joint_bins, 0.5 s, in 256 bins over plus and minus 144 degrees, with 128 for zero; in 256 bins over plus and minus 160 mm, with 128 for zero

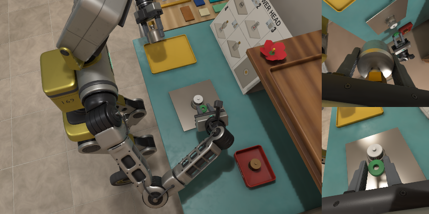R joints 24 51 -13 106 -74 84 -57, 410 -192 94, 4 82 -57, 100 -6 0, 31. L joints 53 81 -43 136 -54 55 92, 307 130 191, 7 -82 -57, 70 -36 61, 58. Torso joints 346. Base. Camera 173 -593 1034, 7 43 -90, 96 -27 -5

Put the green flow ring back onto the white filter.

132 123 122 131 123 125 134 0 128 128 128 128 128 128 128 112 128 128 128 128
